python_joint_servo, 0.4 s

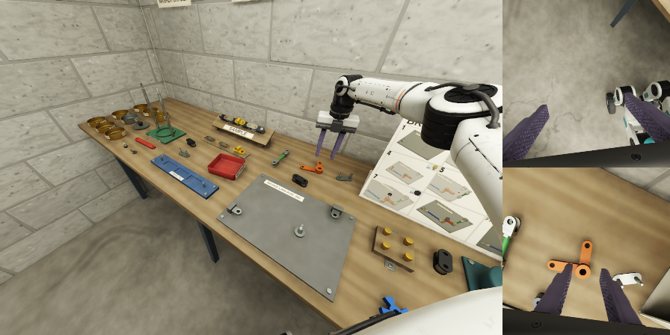R joints 101 40 -121 37 -65 83 31, 592 -475 862, 0 0 -100, -61 -79 0, 46. L joints 139 75 -106 110 114 -115 39, 340 380 1056, 0 0 -100, 0 -100 0, 128. Torso joints 286. Base. Camera 151 -25 1264, 73 -22 -65, -29 -96 0
right.servo_j([1.768, 0.690, -2.116, 0.649, -1.142, 1.448, 0.545])
right.gripper.move(0.046)
left.servo_j([2.420, 1.306, -1.842, 1.927, 1.986, -2.004, 0.684])
left.gripper.move(0.128)
torso.move(0.286)
base.move(0.000, 0.000, 0.000)

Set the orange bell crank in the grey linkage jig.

right.servo_j([1.663, 0.632, -2.094, 0.515, -1.121, 1.412, 0.493])
left.servo_j([2.421, 1.306, -1.841, 1.928, 1.987, -2.005, 0.684])
